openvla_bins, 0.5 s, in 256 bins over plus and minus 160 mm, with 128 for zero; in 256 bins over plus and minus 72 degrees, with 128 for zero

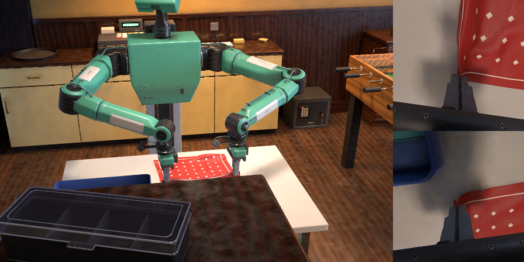R -116 188 1769, 1 91 42, -21 -41 89, 3. L 155 162 1817, 1 91 41, -20 -40 89, 2. Base. Camera 954, -1 -91 -42

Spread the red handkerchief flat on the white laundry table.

118 42 150 129 129 128 11 117 44 147 128 129 129 11 128 128 128
